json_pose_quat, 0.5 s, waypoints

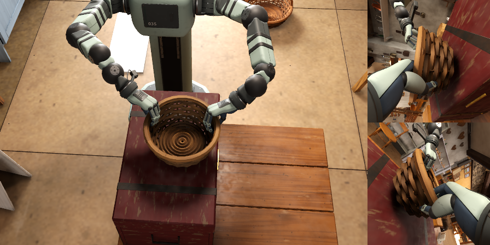R 650 36 371, 33 24 -91, 36 86 35, 2, tips 13 27 104, 21 41 104, 2 44 105, -10 47 102. L 661 229 355, 44 -19 -88, -9 96 -25, 2, tips 14 -30 103, 17 -45 105, 4 -44 105, -11 -42 103. Camera 1429 223 1521, -56 -6 -83, -8 100 -2
{"right": {"position": [0.650, 0.036, 0.371], "rotation": [0.136, 0.213, 0.955, 0.155], "gripper": 0.002, "thumb": [0.013, 0.027, 0.104], "index": [0.021, 0.041, 0.104], "middle": [0.002, 0.044, 0.105], "ring": [-0.010, 0.047, 0.102]}, "left": {"position": [0.661, 0.229, 0.355], "rotation": [0.218, -0.073, 0.967, -0.114], "gripper": 0.002, "thumb": [0.014, -0.030, 0.103], "index": [0.017, -0.045, 0.105], "middle": [0.004, -0.044, 0.105], "ring": [-0.011, -0.042, 0.103]}}

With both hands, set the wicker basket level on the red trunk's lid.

{"right": {"position": [0.658, -0.005, 0.346], "rotation": [0.137, 0.214, 0.955, 0.153], "gripper": 0.000, "thumb": [0.018, 0.056, 0.091], "index": [0.016, 0.029, 0.098], "middle": [0.004, 0.036, 0.100], "ring": [-0.009, 0.039, 0.099]}, "left": {"position": [0.669, 0.188, 0.329], "rotation": [0.221, -0.071, 0.966, -0.115], "gripper": 0.000, "thumb": [0.014, -0.056, 0.090], "index": [0.016, -0.023, 0.092], "middle": [0.003, -0.042, 0.104]}}
